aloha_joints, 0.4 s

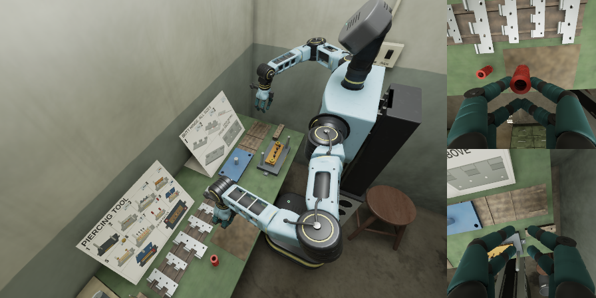R joints 80 53 -89 115 -99 86 -16, 421 -182 221, 0 0 -100, -19 -98 0, 18, tips 18 -17 131, 19 17 131, -19 17 131, -19 -16 131. L joints 87 108 -106 121 -100 74 -80, 302 462 183, 0 1 -100, -8 -100 -1, 21, tips 19 18 129, 19 -20 131, -19 -5 126, -19 5 125. Torso joints 791. Base. Camera 84 742 1002, 37 -54 -75, -87 -49 -8
[1.511, 1.881, -1.842, 2.119, -1.744, 1.284, -1.388, 0.19, 0.019, 0.018, 0.129, 0.019, -0.020, 0.131, -0.019, -0.005, 0.126, -0.019, 0.005, 0.125, 1.396, 0.928, -1.557, 2.014, -1.720, 1.505, -0.287, 0.16, 0.018, -0.017, 0.131, 0.019, 0.017, 0.131, -0.019, 0.017, 0.131, -0.019, -0.016, 0.131, 0.791, 0.000, 0.000, 0.000]

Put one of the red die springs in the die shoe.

[1.484, 1.623, -1.802, 2.286, -1.785, 1.330, -0.947, 0.06, 0.019, -0.011, 0.114, 0.019, 0.025, 0.100, -0.019, 0.021, 0.106, -0.019, -0.022, 0.106, 1.398, 0.930, -1.555, 2.016, -1.717, 1.506, -0.287, 0.16, 0.018, -0.017, 0.131, 0.019, 0.016, 0.131, -0.019, 0.017, 0.131, -0.019, -0.017, 0.131, 0.790, 0.000, 0.000, 0.000]
